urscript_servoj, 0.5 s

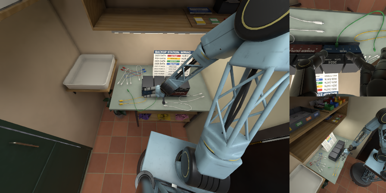R joints -4 26 26 139 51 -14 -133, 536 247 158, 39 19 -90, -29 95 8, 59, tips 0 -45 180, 30 125 156, 0 37 179, -30 125 157. Torso joints 596. Base. Camera 7 224 895, 53 16 -83, 28 -96 0
servoj([-0.0777, 0.4529, 0.4497, 2.4283, 0.8839, -0.2382, -2.3172])
rq_move(157)
set_thumb([0.000, -0.045, 0.180])
set_index([0.030, 0.125, 0.156])
set_middle([0.000, 0.037, 0.179])
set_ring([-0.030, 0.125, 0.157])
set_torso([0.596])
set_base([0.000, 0.000, 0.0000])

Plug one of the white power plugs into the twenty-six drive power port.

servoj([0.2099, 0.5425, 0.5942, 2.3978, 0.5278, -0.1126, -2.2067])
rq_move(173)
set_thumb([0.000, -0.044, 0.169])
set_middle([0.000, 0.025, 0.160])
set_base([0.000, 0.000, -0.0001])
